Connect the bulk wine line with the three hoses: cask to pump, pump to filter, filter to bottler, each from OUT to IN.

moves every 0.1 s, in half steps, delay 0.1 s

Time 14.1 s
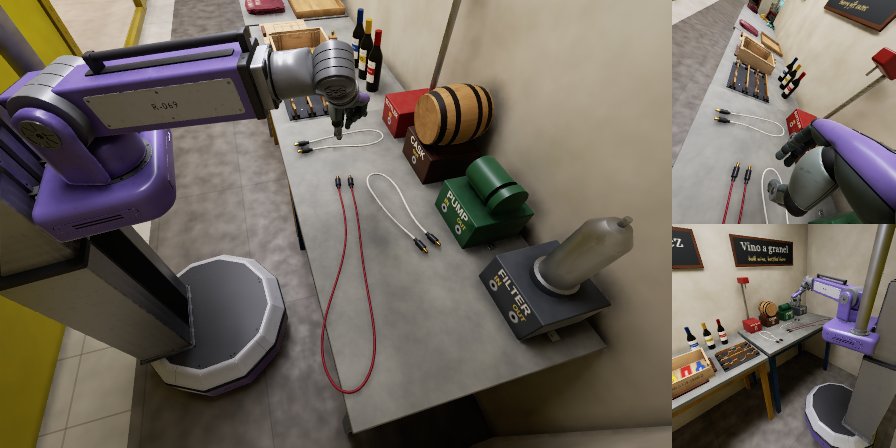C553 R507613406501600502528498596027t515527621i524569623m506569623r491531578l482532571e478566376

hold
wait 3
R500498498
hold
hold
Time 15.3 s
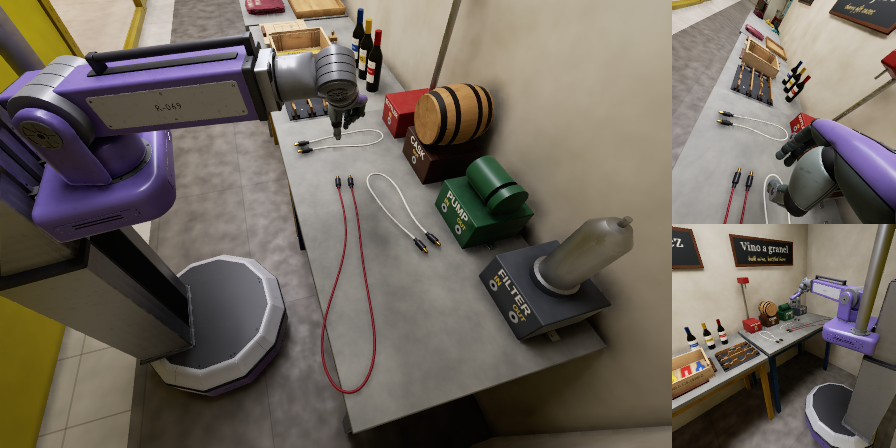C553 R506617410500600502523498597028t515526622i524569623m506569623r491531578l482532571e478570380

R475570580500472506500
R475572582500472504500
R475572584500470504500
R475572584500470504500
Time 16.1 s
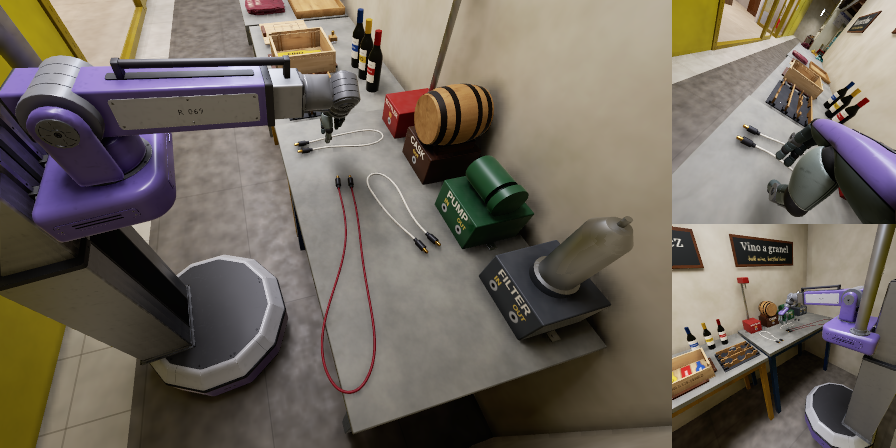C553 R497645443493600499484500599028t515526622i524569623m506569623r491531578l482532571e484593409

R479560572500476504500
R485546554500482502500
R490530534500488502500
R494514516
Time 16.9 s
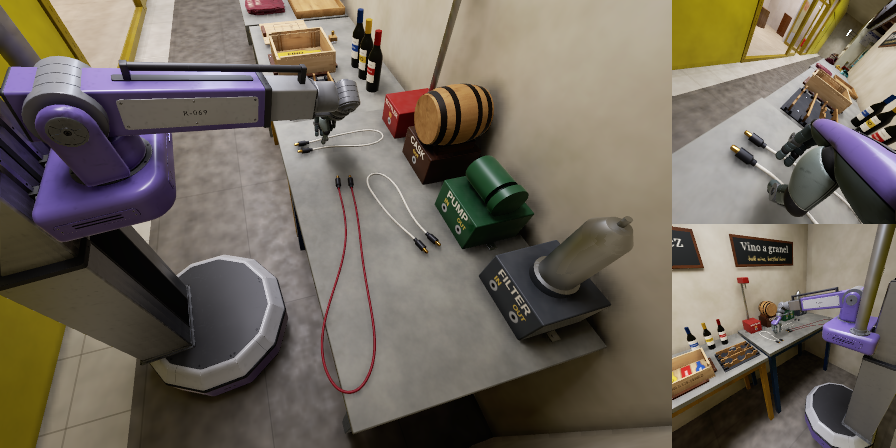C553 R492660459491600497465500594028t515526622i524569623m506569623r491531578l482532571e488605426

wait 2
R488502504
R474506514
R454514527500502500500
R442518535
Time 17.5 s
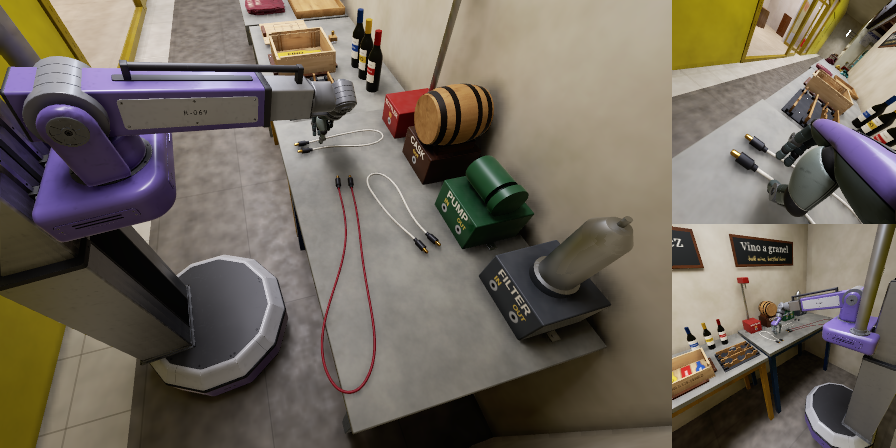C553 R489660461491600497465500594028t515526622i524569623m506569623r491531578l482532571e486605426

R440522535500502500500
R448522531
R464524520500502500500
R480526510
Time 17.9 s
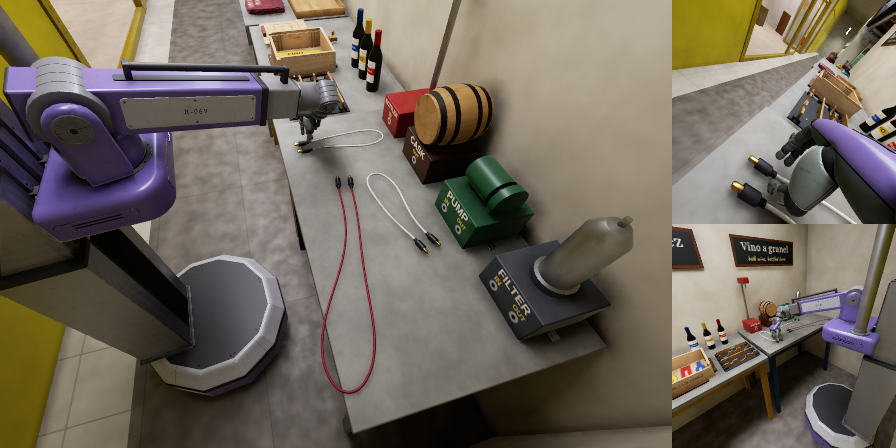C553 R478665468491600497466500594028t515526622i524569623m506569623r491531578l482532571e476609432

R494528502
R498528498
R500528498
R500522498
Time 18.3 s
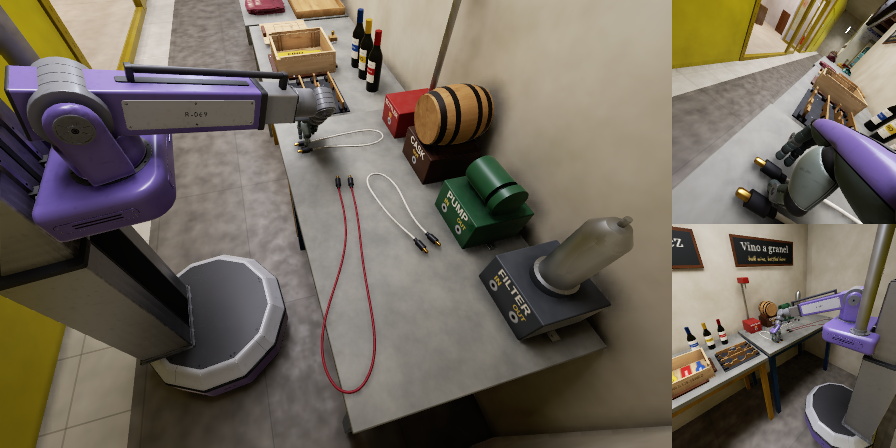C553 R476671469491600496467500594028t515526622i524569623m506569623r491531578l482532571e474613433

R500514498
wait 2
Rm500501501
R500502496t500501500i500499500m500500501
Rt500504500i500496500m500497501
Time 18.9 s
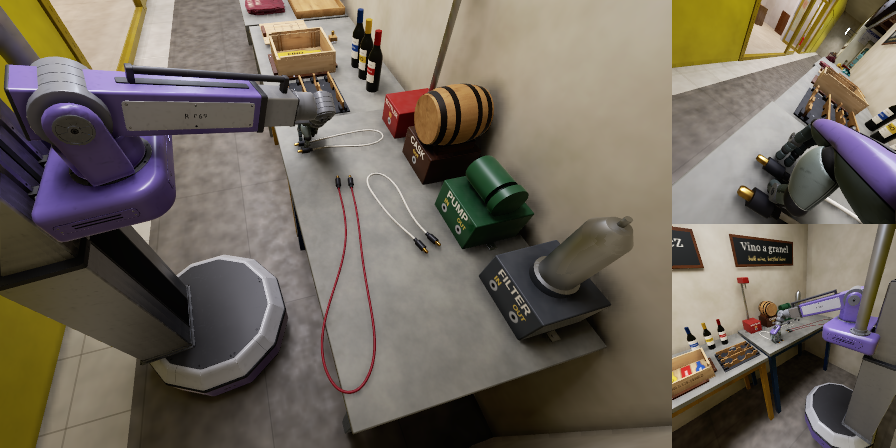C553 R476673469491600497467499594028t515526622i524569623m506568622r491531578l482532571e474616433

hold
R500502498t500504500i500496500m500496500
Rt500503500i500496500m500495500
Rt500503501i500496500m500494500
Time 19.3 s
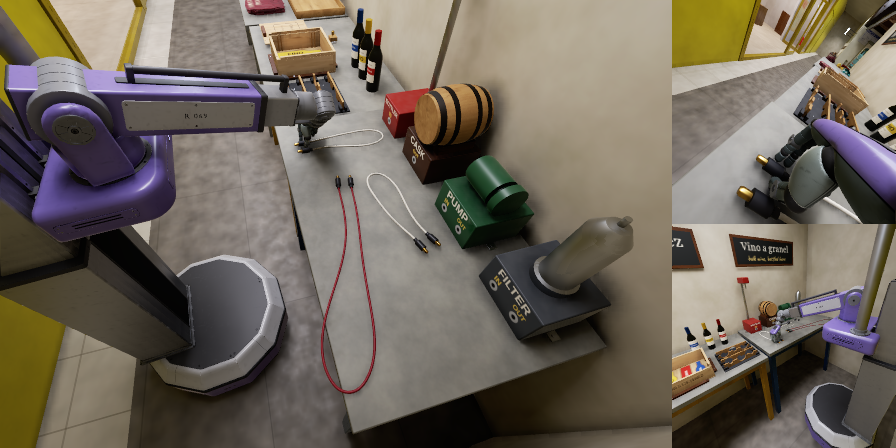C553 R476673469491600497467499594021t515530622i524565623m506567623r491531578l482532571e474616433

Rt500503501i500495500
Rt500501500i500495499m500494500
Rt500499500i500499500m500494500
Rt500499499i500501500m500494499
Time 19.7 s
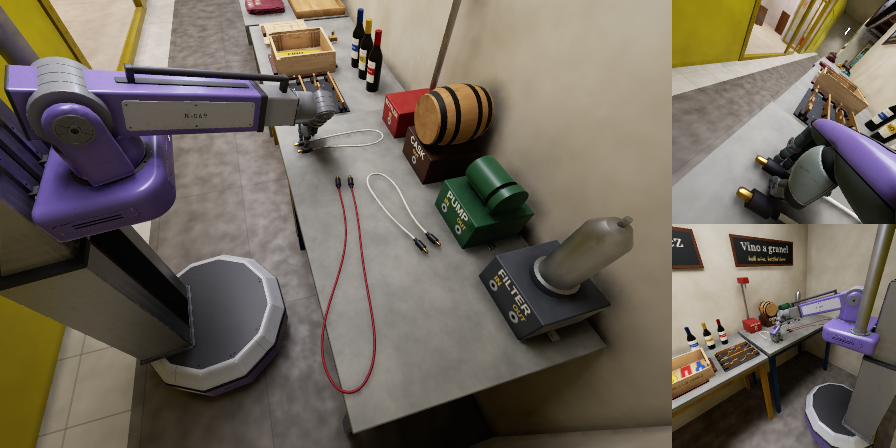C553 R476673470491600497467499594016t515531623i524561623m506563623r491531578l482532571e474616433

Rm500493499
hold
Rm500497500
Rt500508498i499496499m500498499r500500499l501500499
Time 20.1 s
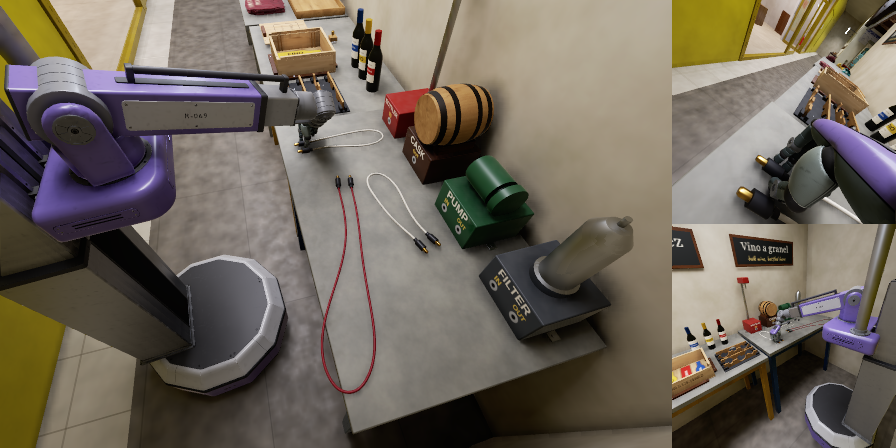C553 R476673470491600497467500594016t515530622i524562623m507558623r491531578l482532571e474616433

Rt501515496i499493499m499495498r500499496l501500497
Rt501518494i499491498m499493496l502499496
R502500496m499492496r500499496l502499496
R502488496t502516494i499491497m499490496r500499496l502500496
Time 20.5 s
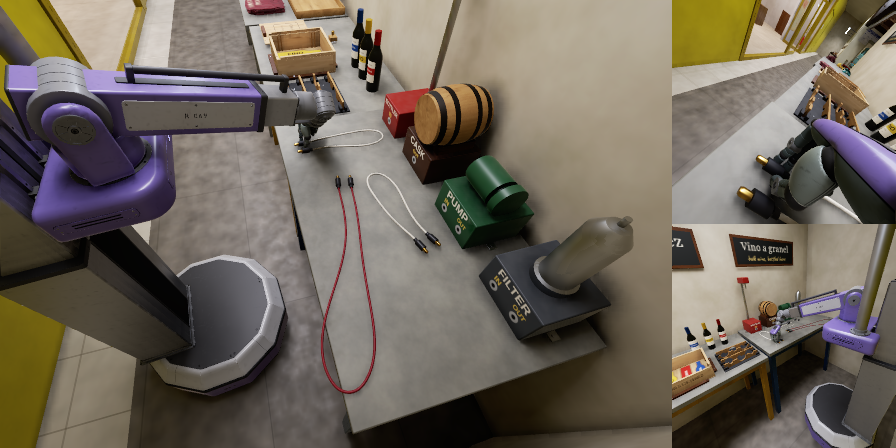C553 R476673469491600497467500594011t515533622i524560622m506558623r491530575l482531567e474616433

R502470496i498492498r500499496l501500496
R506448488500506500500m500491496r500499496l501499496
R516436476500514500500r500499496l501499496
R533438452500528500500r500499496l501500496
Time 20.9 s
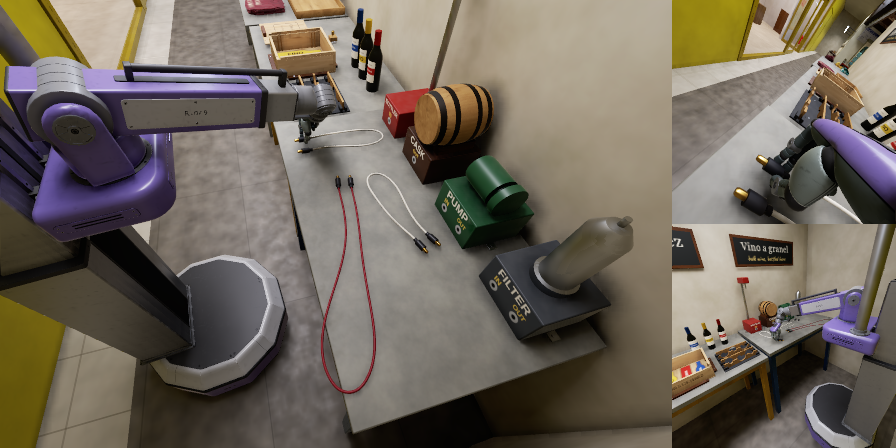C553 R477666468491600497469500595011t515533622i523560622m506558623r492529571l483530562e474611432

R549446431500540500500r500499496
R559454417500552500500i499492498r500499496l500500498
R565458413500558500500
R569464415500564500500r500500497l500500499
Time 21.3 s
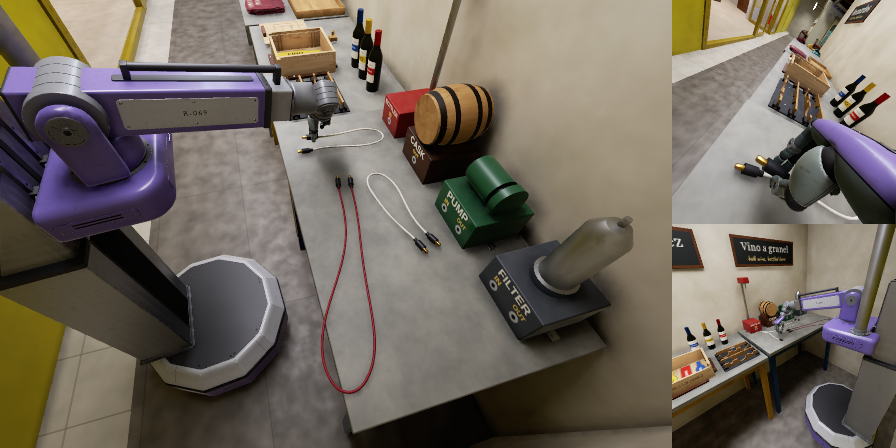C553 R487656455490599500497500600011t515532622i523560622m507558623r492528567l484530558e474602419

R569470421498566498500
R567478435498568498500
R569482445498568500500r500501497
R569486457498568500500
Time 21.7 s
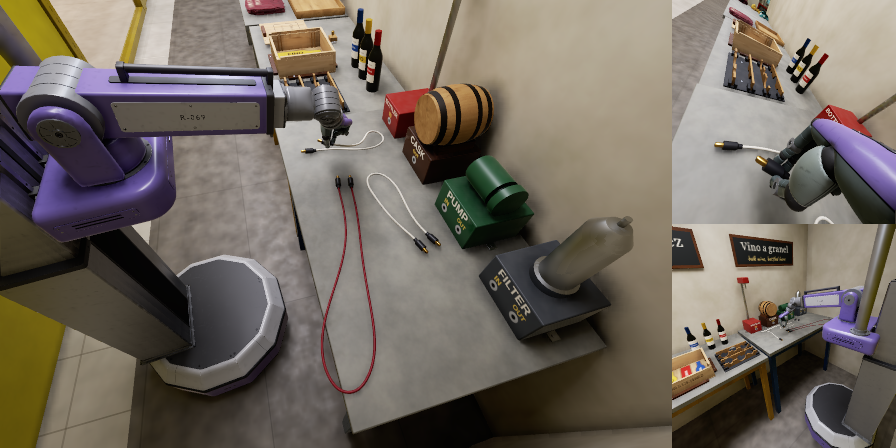C553 R501650441491599504541500591011t515532622i523559622m507558623r492528566l483531557e474597405

R568488463498570498500
R564490465498570498500
R558490465500568498500
R554492467500570496500
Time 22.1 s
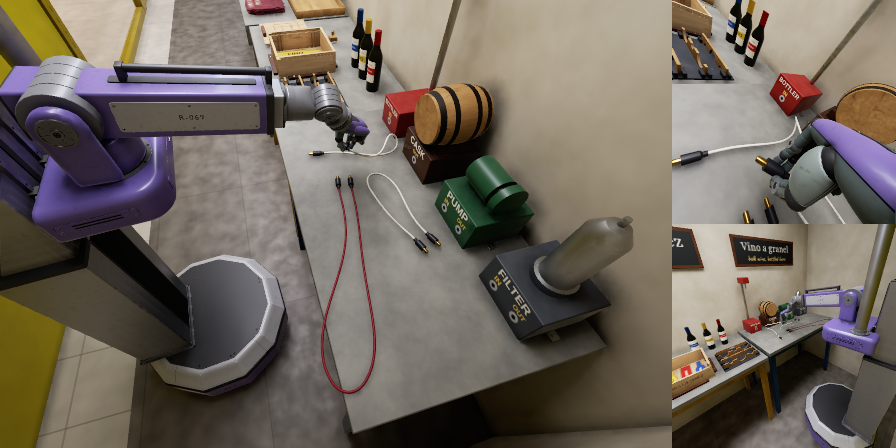C553 R514648433493599507578501563011t515532622i523559622m507558623r492529564l483531557e474595402

R546494469500570496500
R540496473500570494500
R532498478500568492500
R522502482498568490500
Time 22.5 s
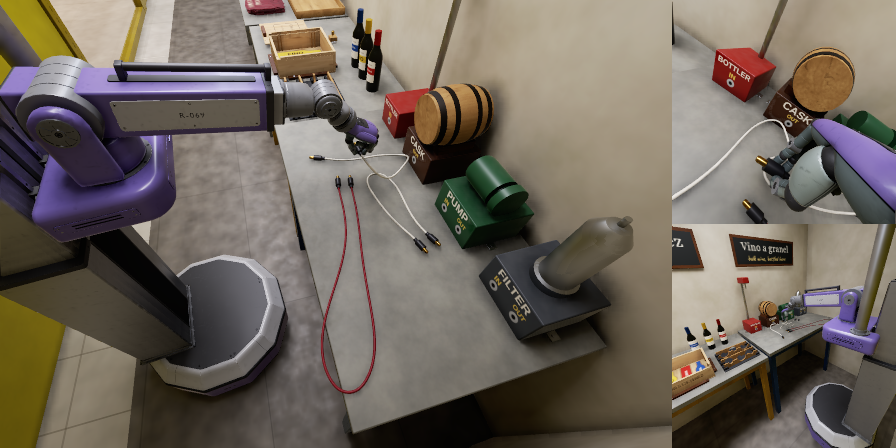C553 R523647428499599510598499521011t515532622i523559622m507558623r492529564l483531557e474594405

R516504486498568488500
R514506492496570486500
R512508496496568486500t503517494
R510510498494568486500
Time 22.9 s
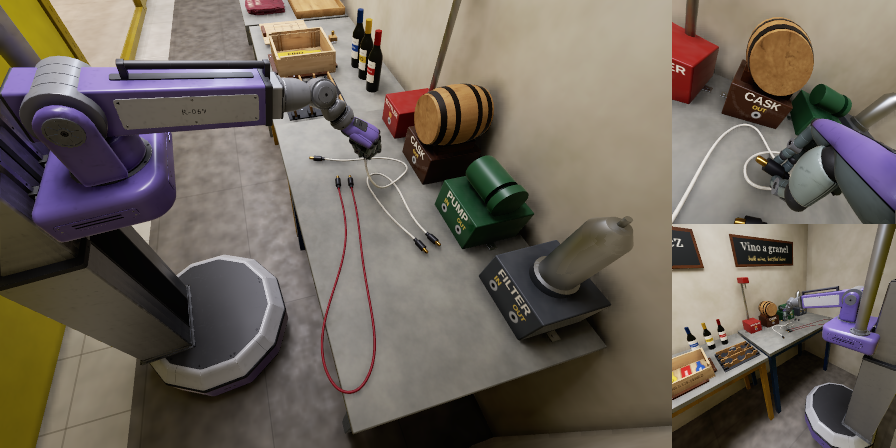C553 R527648425510599507596492475011t515532622i523559622m507558623r492529564l483531557e471596413

R508510500492568488500
R510512504490568488500
R514516510488568486500
R520524516484566486500
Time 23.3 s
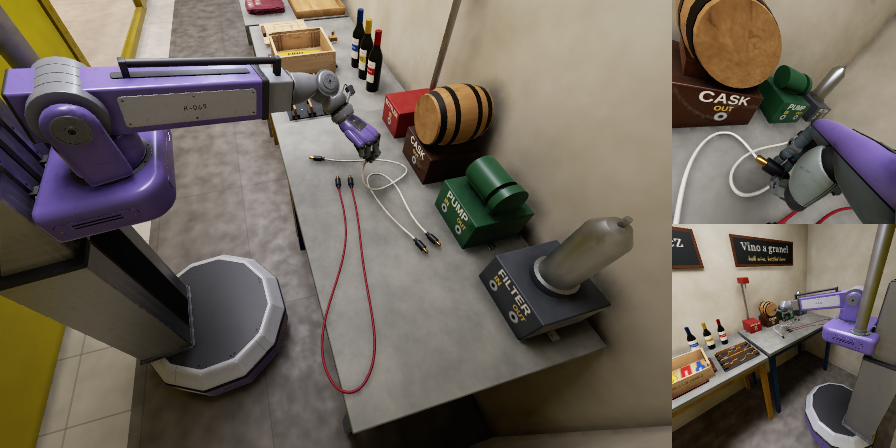C553 R529650425520598496574482436011t515532622i523559622m507558623r492529564l483531557e474601427

R528528524480564488500
R536534532478562490500
R545540537476558490500
R555548539480546492500
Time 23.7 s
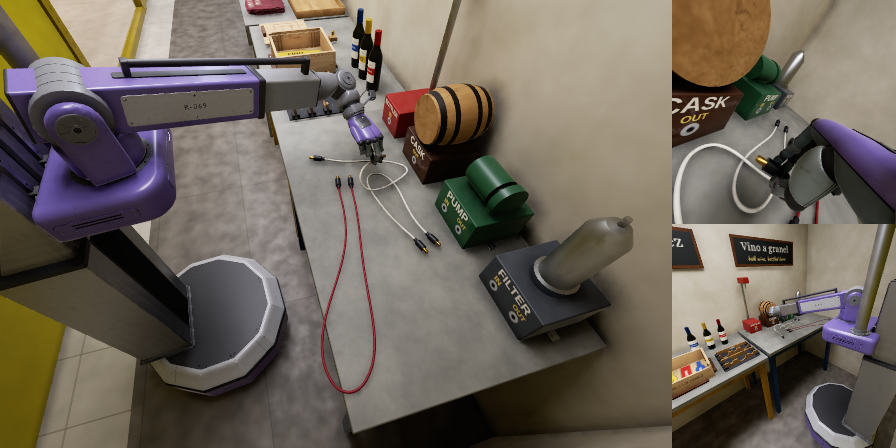C553 R535656429522594475539468414011t515532622i523559622m507557622r492529564l483531557e487610447

R559550541486532496500
R548542531494516500500
R534530522498506500500
R516514508
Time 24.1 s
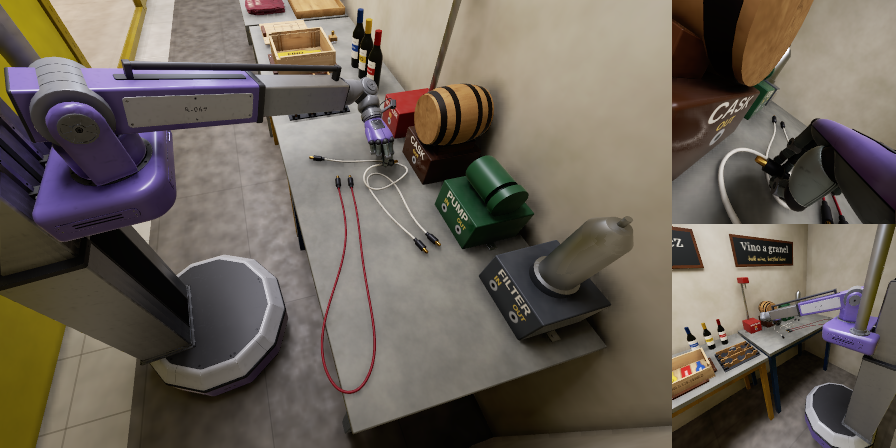C553 R545665436518591463521459411011t515532622i523559622m507557622r492529564l483531557e506623463

R506504500500500500500
hold
hold
R498498498
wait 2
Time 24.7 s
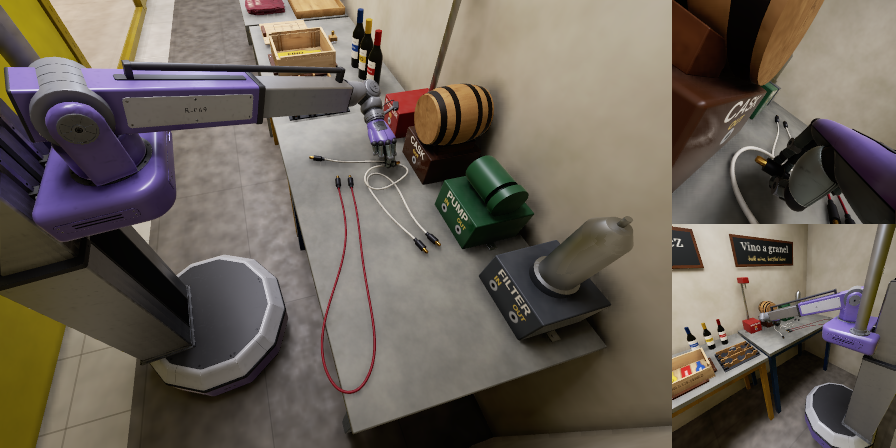C553 R547666436518591462521459411011t515532622i523559622m507557622r492529564l483531557e509625465

R510498502
R524496504
R540496507500502500500
R548496509
R544496509
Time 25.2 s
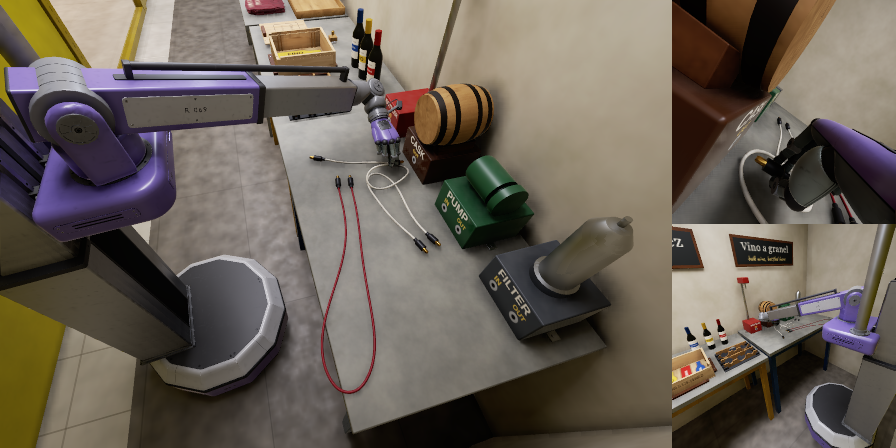C553 R551666437517591462521459411011t515532622i523559622m507557622r492529564l483531557e513625466

R532496506
R520496504
R516496502
hold
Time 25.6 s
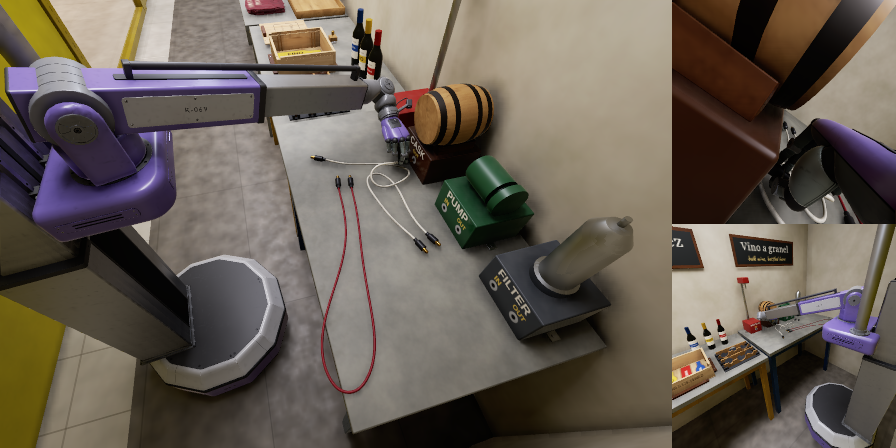C553 R558666439517591462520459411011t515532622i523559622m507557622r492529564l483531557e520625468

R504498498
hold
Rt503513496i500496499m499495498
Rt503514495i500495499m499494498
R502498500t505526488i498488496m499488494r500501499l501500502
R506500502t507541476i496479493m498480489r499501500l501500503
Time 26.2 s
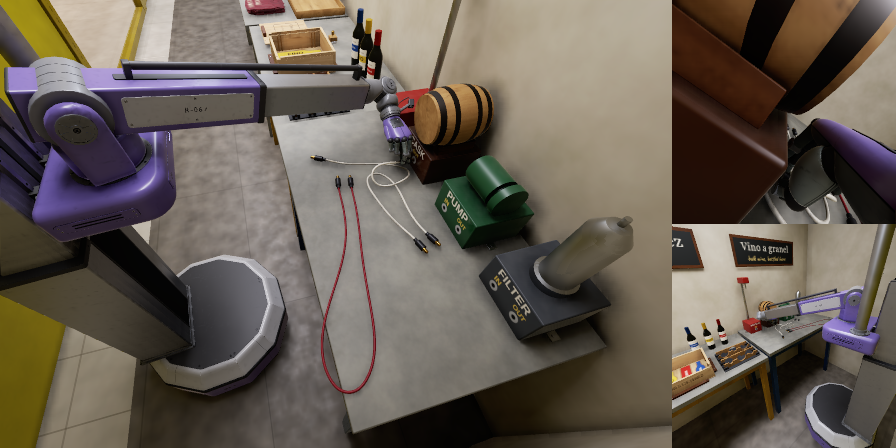C553 R559666439517591462520459411012t515532622i524560622m506558623r492529564l483531557e521625468

R510500504t509546468i495474489m498475485r499500499l501500502
R514500506l500500501
R516500506506500500500t509546468i496473489m498475485
R514500504512500502500r500500497l500501500
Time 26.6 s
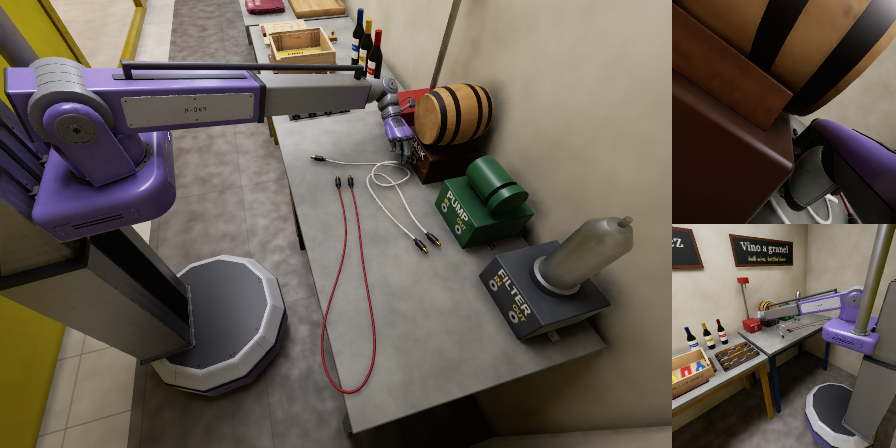C553 R561666440517591462520459411009t515534621i523560622m506557622r492529565l483531558e523626469

R516500504518500504500
R520500506520498506500
R522500508522498506500
R524500512522498504500
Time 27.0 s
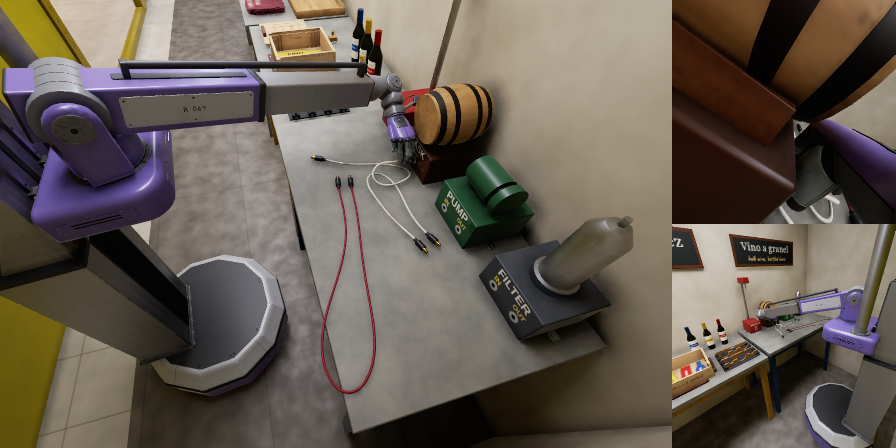C553 R562666440514595470520468407009t514534621i523560622m505557623r492529564l482531557e525622467

R520500512522498504500
R518500510522498504500t509545468i496473488l501500500
R514500506518496504500
R506500502
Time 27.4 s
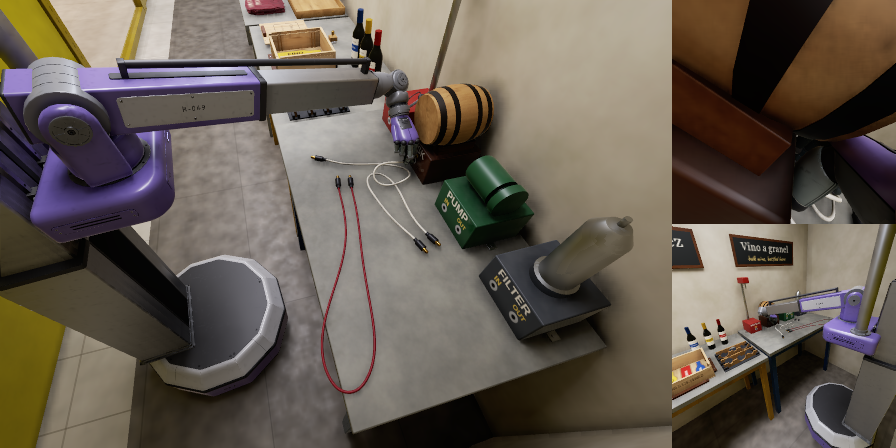C553 R563666440510598483520482404009t513535621i523560622m505558623r492529564l482531557e528617462

R500498498
R496498496
R494498496
hold
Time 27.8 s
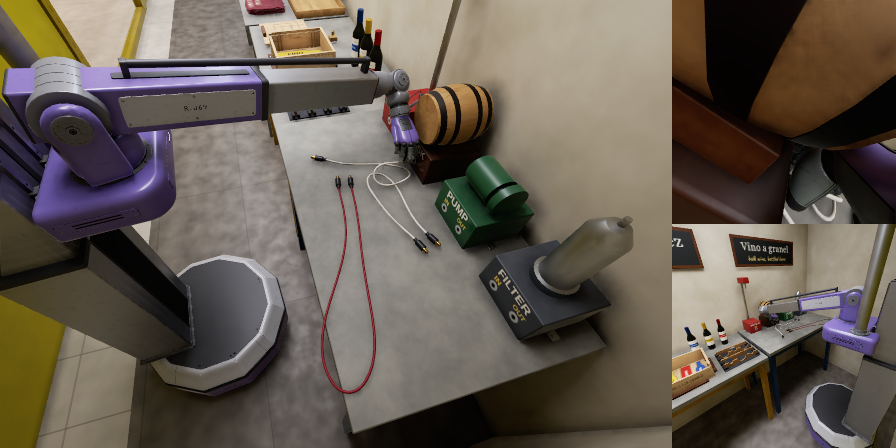C553 R563666440510599488522486403009t514534621i523560622m506558623r492529564l483531556e527615460

hold
R500498498t505537480i496480493m499480489r500500499
Rt501514495i499493498m500493497
R500498498t500499500i501500500m500501500r499500500l499500500
Ri502501500r499500500l499500500
Rt500500499m500501500r499500500l501500500
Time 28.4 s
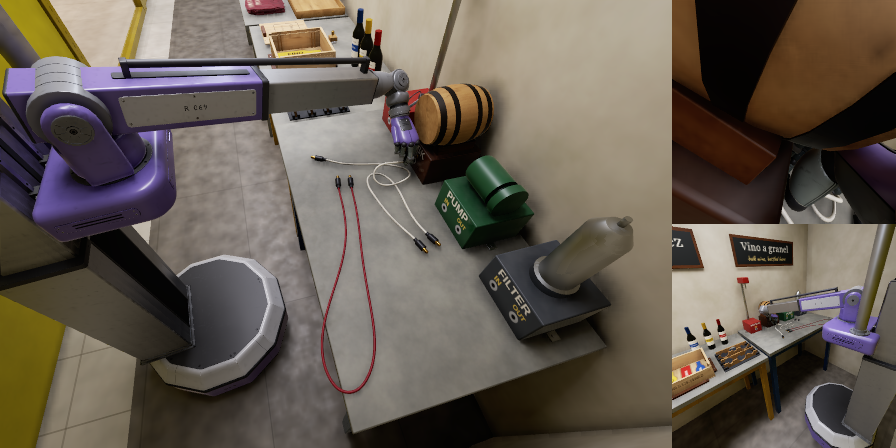C553 R562666440510599488522486404012t514532622i523561622m506558623r492529564l482531556e526615459

Ri500501500m500501500r501500500l501500500
R500498498t500499499i500503500m500503500
R498496498t501495499i500508500m500508499r500500503l500500502
R490486496t501492500i500510500m500511499r500499506l500500508
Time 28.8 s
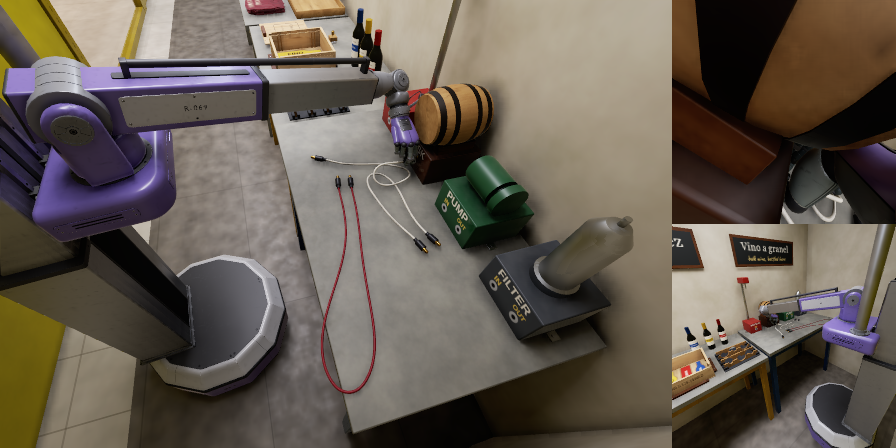C553 R563666440510599488522486404016t514531621i524563623m506560623r492529564l482531556e526615459

R478474492t501495501i500507501m500507500r499501509l500500510
R456462485t500498501i500502500l500501510
R438458481502498500500i500499500
R430462483504488500500t500501500i500498500r500501503l500501504
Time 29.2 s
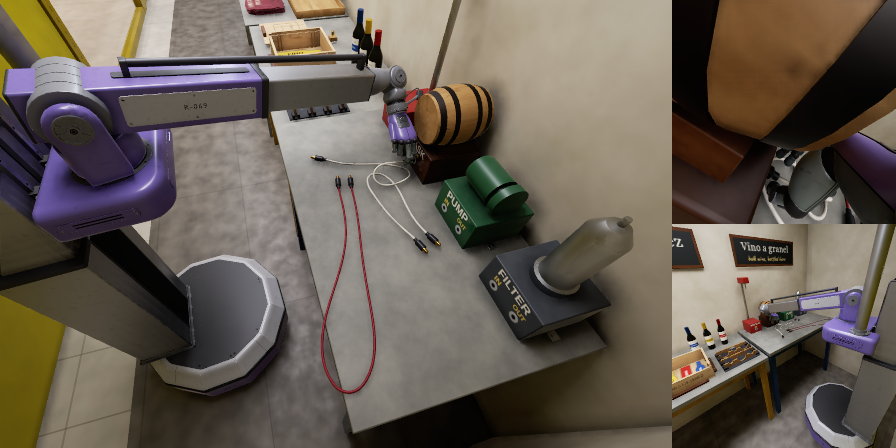C553 R559662439510599488522486404031t515525622i524572623m506570623r492529573l482531565e522612458

R434468489506474502500t500501500i500498500r500501503l500501503
R440472497508458502500r500501503
R446474501510446504500
R448476505512438504500l501500502
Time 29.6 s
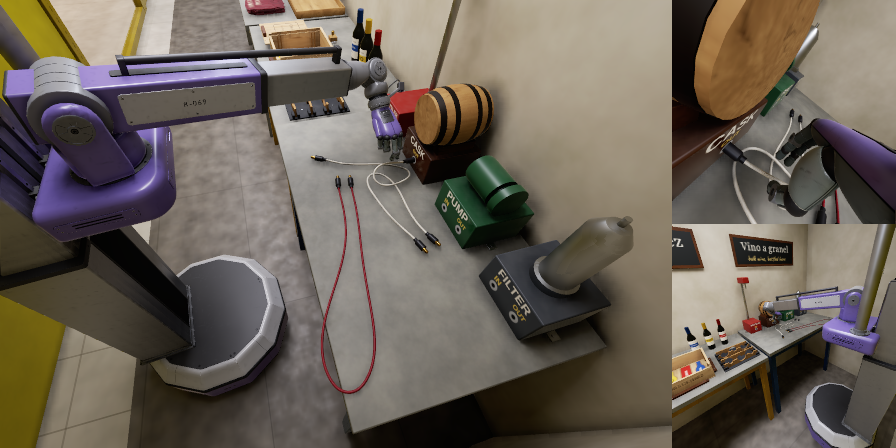C553 R546655437511599494538490408029t515526622i524569623m506570623r492531577l482532569e505605451

R450476505512436504500
R452480505510434506500
R456486505506434504500
R460492505504434504500
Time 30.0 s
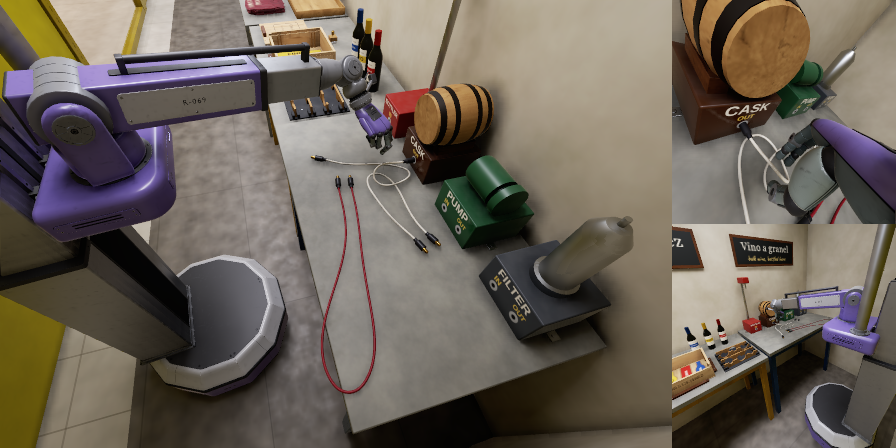C553 R536651439508600505573497432029t515526622i524569623m506570623r492531578l482532571e488599439

R462496505504434502500
R466498504502434502500
R468500504502434500500
R468502506502432500500
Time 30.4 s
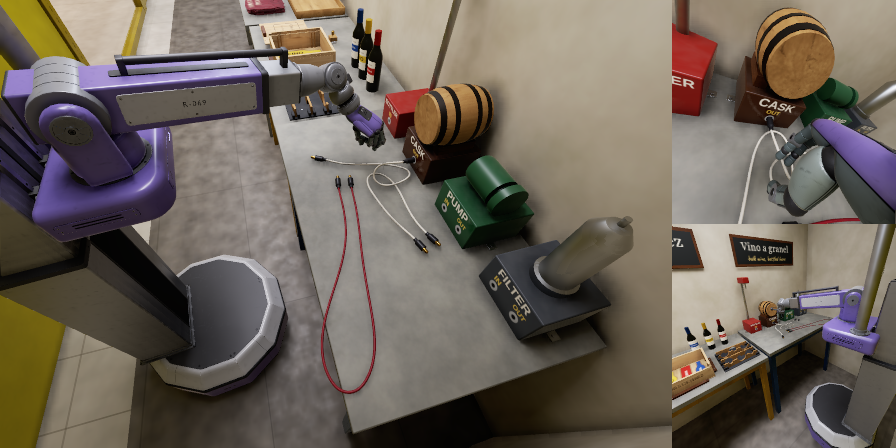C553 R528650440503600509596500471029t515526622i524569623m506570623r492531578l482532571e477597428

R468504504502432500500
R468504506502432500500
R468502506502434500500
R468502506502434502500
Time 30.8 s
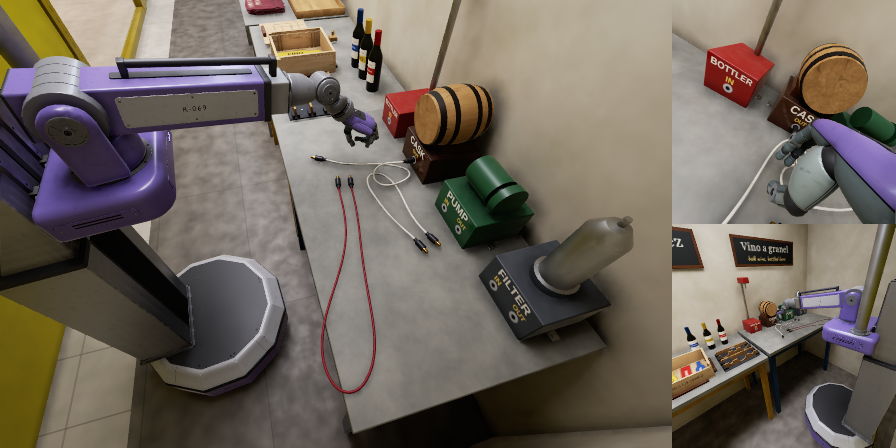C553 R522651442499600509599500517029t515526622i524569623m506570623r492531578l482532571e473597418

R468502506500434502500
R468502506500432502500
R468502508502432502500
R468502508502432502500
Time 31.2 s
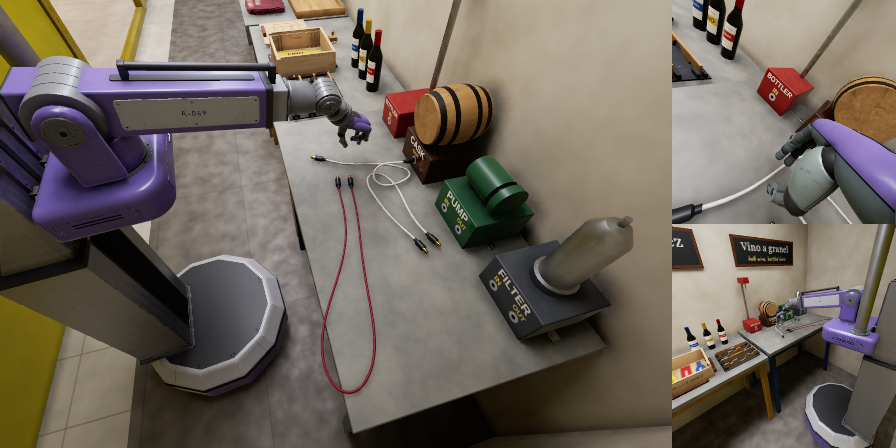C553 R515651443495600507581500558029t515526622i524569623m506570623r492531578l482532571e474598412

R468504508502432502500
R470502506502436502500
R472502506502442502500
R478500504500456502500
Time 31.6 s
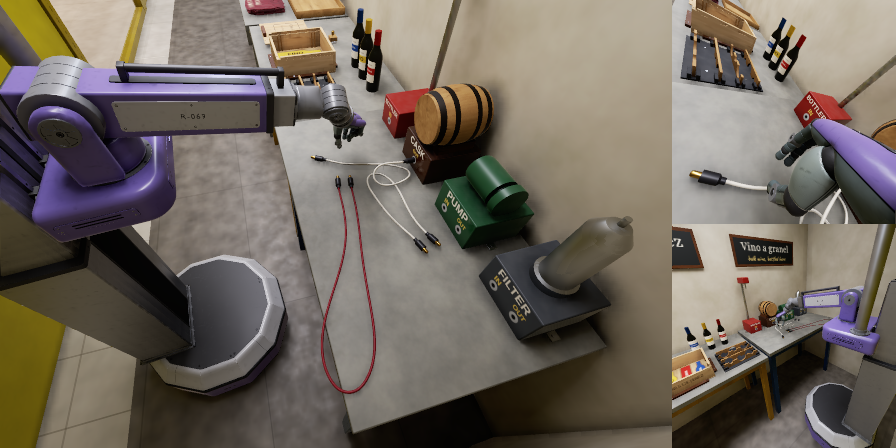C553 R509652445493600504548500588029t515526622i524569623m506570623r492531578l482532571e479598408

R484502502500468502500
R492500500500484502500
hold
hold
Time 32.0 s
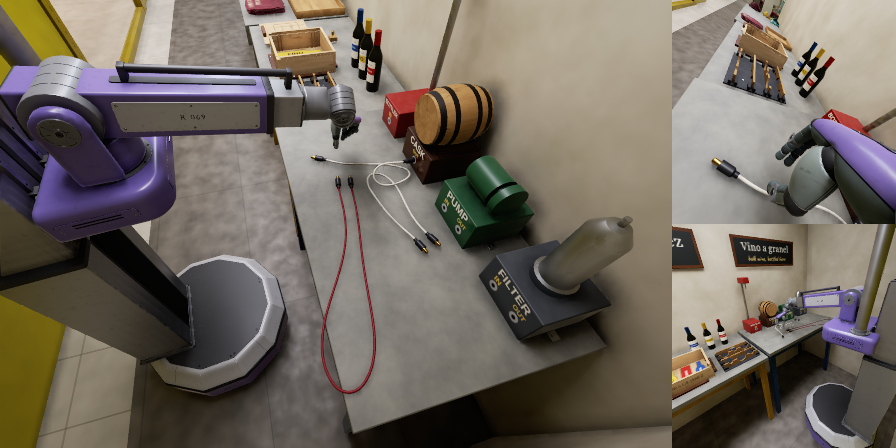C553 R506653446492600503526500596029t515526622i524569623m506570623r492531578l482532571e483599409

hold
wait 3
R490508500
R478522502500498500500
R460540507
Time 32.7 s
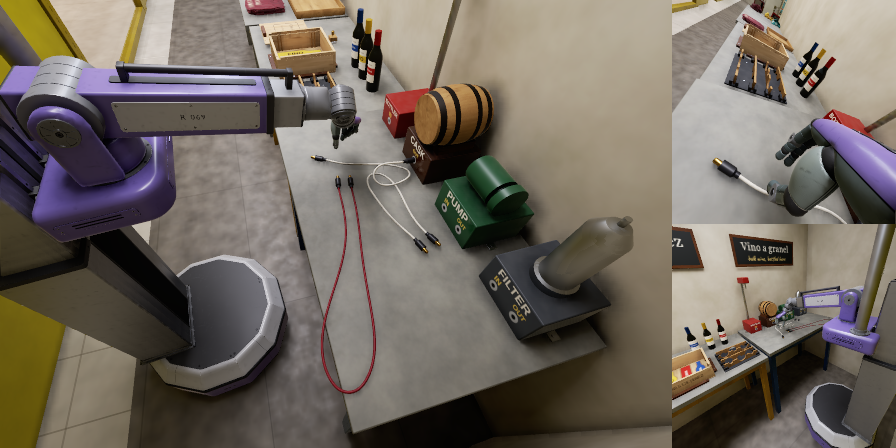C553 R505653446491600502526500597029t515526622i524569623m506570623r492531578l482532571e483599409

R446554509
R446558509500498500500
R454556507
R472544504
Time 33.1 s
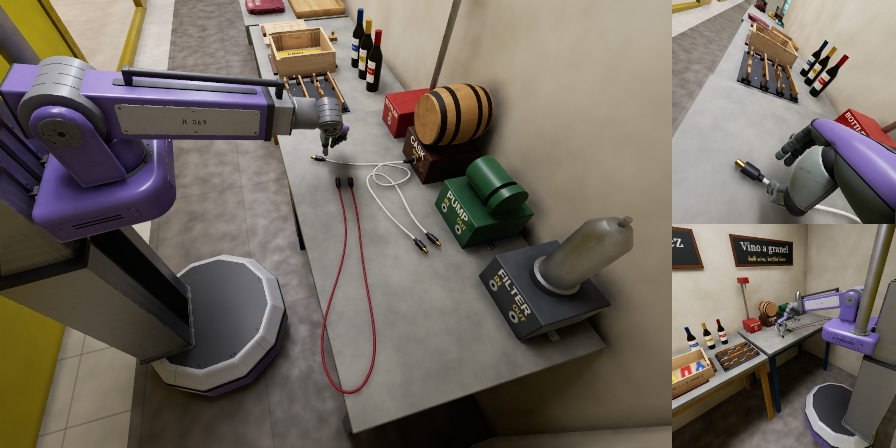C553 R496663448491600502525500597029t515526622i524569623m506570623r492531578l482532571e475607410

R484536502
R494528500
R496526498
R498514498
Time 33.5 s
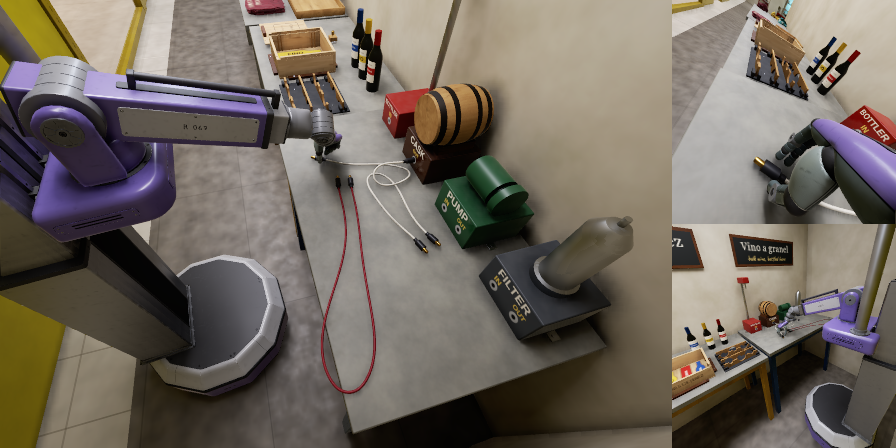C553 R492671448491600502524500597029t515526622i524569623m506570623r492531578l482532571e472613411

hold
hold
Rt500503500i500497500m500496500
Rt500505500i500495500m500495500
hold
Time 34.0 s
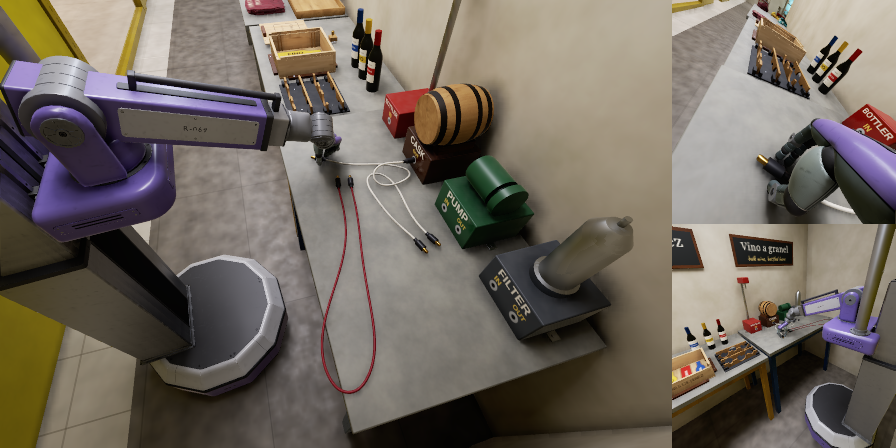C553 R492673449491600502524500597028t515526622i524568623m506569623r492531578l482532571e471615411

Rt500504500i500495500m500494500
Rt500504500i500495499m500495500
Rt500504500m500494500
Rt500499500i500501500m500494500
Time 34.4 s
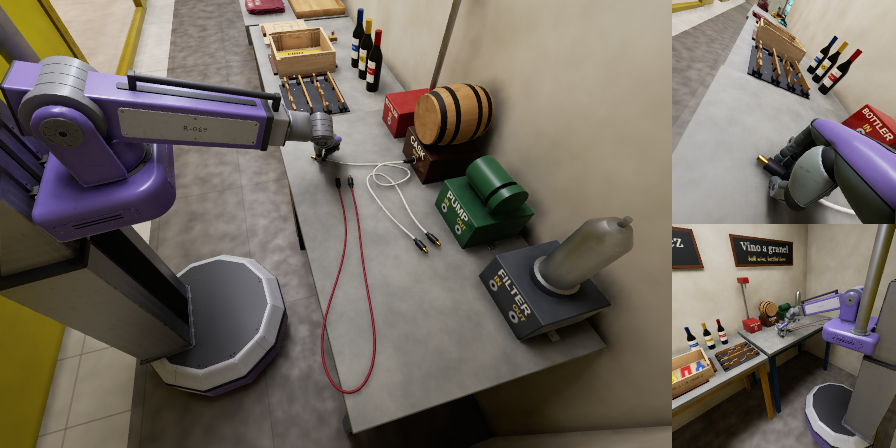C553 R492673449491600503524500597017t515531622i524562623m506564623r492531578l482532571e471615411

Rm500494500
Ri500502501m500494500
Rt500504499i500501500m500498499
Rt501511497i499497499m500496497r500499497l500500498
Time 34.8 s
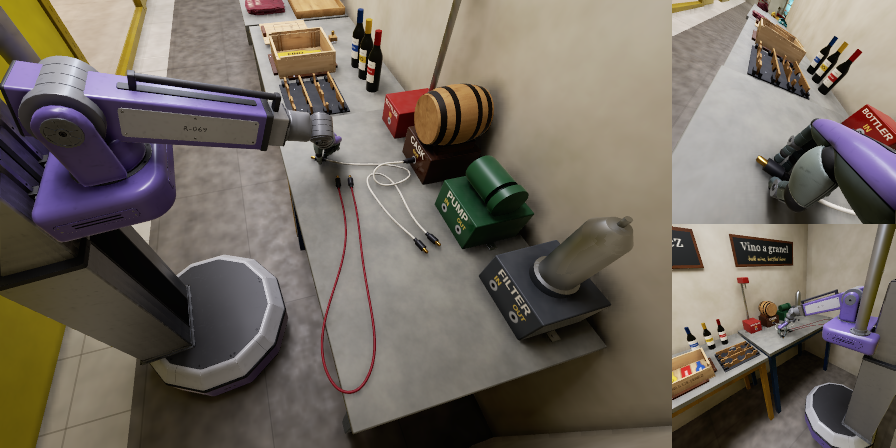C553 R492672449491600503524500597017t515530622i524564623m506560624r492531578l482532571e471615411

Rt501517494i499493498m500493496r500499496l501499496
R500494496500500502500t501517494i499493498m499491496r500499496l502499496
R500478498t501515495m499490496r500499496l502500496
R504458498500504502500t501512496i499495499m499491497r500499496l502500496
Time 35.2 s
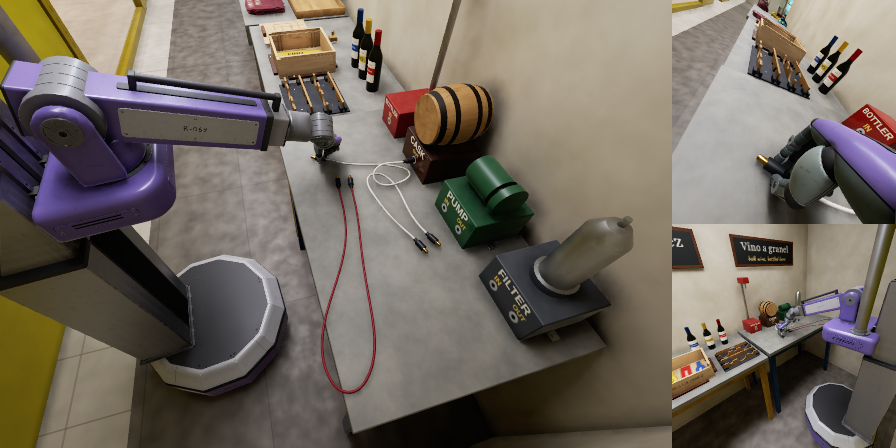C553 R492672448491600502524500597012t515534621i523562622m506560623r492530575l483531567e472615411

R510438496500510500500t501509497i499496499m500493497r500499496l501499496
R526428490500522500500m500494497r500499496l501499496
R548422483500540500500t500510497i500496499r500499496l500499496
R564424479500556500500t500511496r500499496
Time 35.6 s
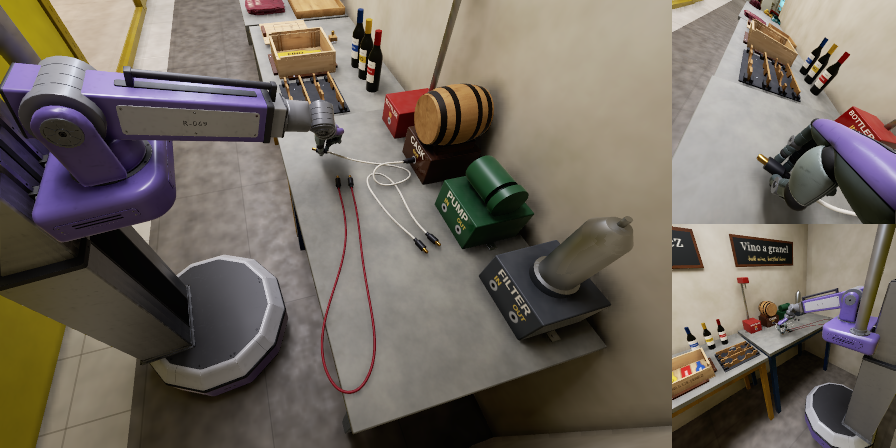C553 R494662448490600503531500595012t516533622i523562622m506559623r492529571l484530562e471606410

R572428477500564500500t500512496i500495499m500493497r500499496l500500498
R572436473500568498500t501514495i499494499m500492497r500499496l501501498
R566444469500568498500t501515495m500491497r500500496
R556456467498568498500i499493499m500490496l500501499
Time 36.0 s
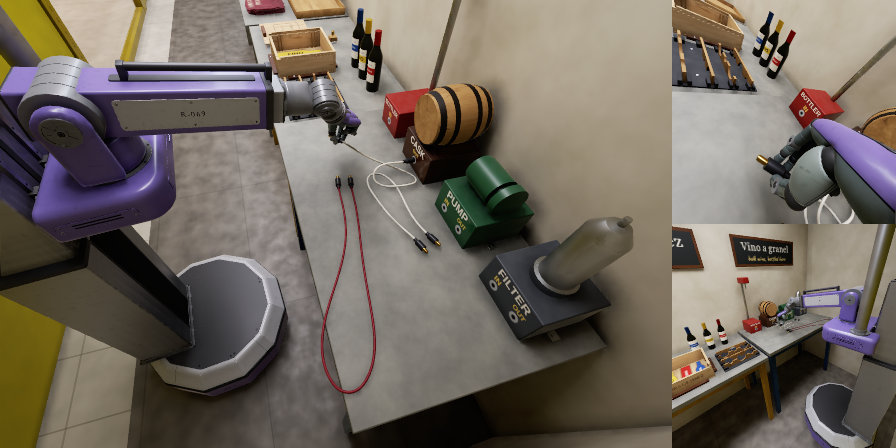C553 R508648443492599507566500575012t515534621i524562622m506559623r492528567l483530558e473595408

R550468463498570500500
R543480461498570498500
R535488458498570498500r500501498
R527494456498568498500
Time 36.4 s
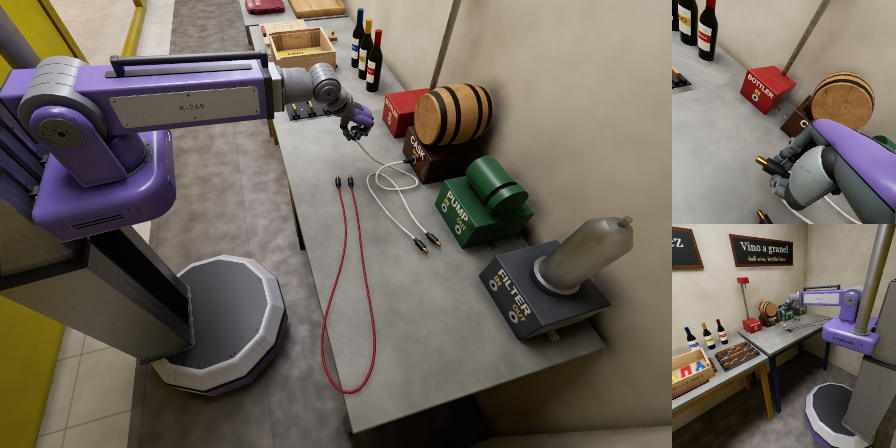C553 R518641437495599509593501537012t515533622i524561622m507560623r492528565l483531557e473589410

R525496452500568498500t503516494r500501498
R523496452500568498500
R525498452498570498500
R525498452496570500500
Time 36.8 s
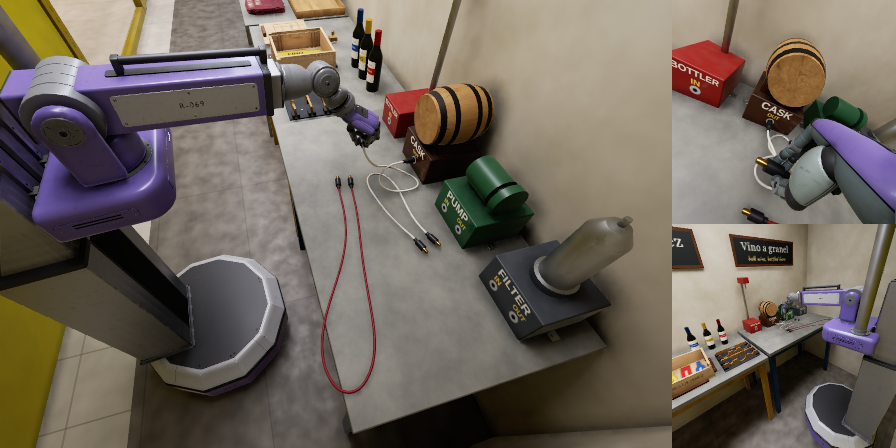C553 R524640428500599511600501492011t514533622i524560622m507560623r492529564l483531557e472589412

R527498452498570500500
R527502448498570500500
R531508442498570500500
R535518432498568500500
